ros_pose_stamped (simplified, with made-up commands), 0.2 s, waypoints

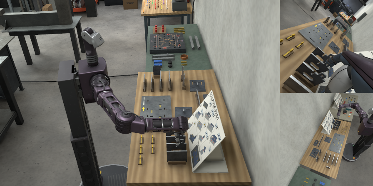R 431 -396 199, 0 0 -100, 23 97 0, 81, tips 13 -11 103, 20 89 104, 5 90 105, -8 33 56, -18 32 51. Base. Camera 108 -1469 1246, 11 82 -56, 98 -18 -7
pose: {position: {x: 0.4306, y: -0.3960, z: 0.1986}, orientation: {x: -0.114, y: -0.993, z: 0.001, w: 0.001}}
gripper: {position: 0.0806}
thumb: {thumb_x: 0.0126, thumb_y: -0.0106, thumb_z: 0.1032}
index: {index_x: 0.0199, index_y: 0.0889, index_z: 0.1043}
middle: {middle_x: 0.0052, middle_y: 0.0896, middle_z: 0.1053}
ring: {ring_x: -0.0085, ring_y: 0.0333, ring_z: 0.0556}
little: {little_x: -0.0176, little_y: 0.0324, little_z: 0.0505}
base: {forward: 0.0000, left: 0.0000, turn_left: 0.000}

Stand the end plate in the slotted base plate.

pose: {position: {x: 0.4301, y: -0.3950, z: 0.1989}, orientation: {x: -0.114, y: -0.993, z: 0.000, w: 0.001}}
thumb: {thumb_x: 0.0125, thumb_y: -0.0103, thumb_z: 0.1033}
middle: {middle_x: 0.0048, middle_y: 0.0896, middle_z: 0.1053}
ring: {ring_x: -0.0085, ring_y: 0.0334, ring_z: 0.0553}
little: {little_x: -0.0172, little_y: 0.0323, little_z: 0.0505}
